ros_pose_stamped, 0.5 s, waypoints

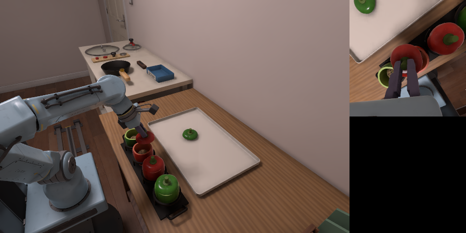R 380 -131 140, 38 -17 -91, -40 -91 0, 10. Camera 223 -631 587, 40 70 -59, 87 -50 0
pose: {position: {x: 0.3797, y: -0.1308, z: 0.1397}, orientation: {x: 0.956, y: -0.202, z: 0.210, w: 0.044}}
gripper: {position: 0.0104}

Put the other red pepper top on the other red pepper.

pose: {position: {x: 0.3602, y: -0.1415, z: 0.1187}, orientation: {x: 0.955, y: -0.208, z: 0.208, w: 0.044}}
gripper: {position: 0.0083}
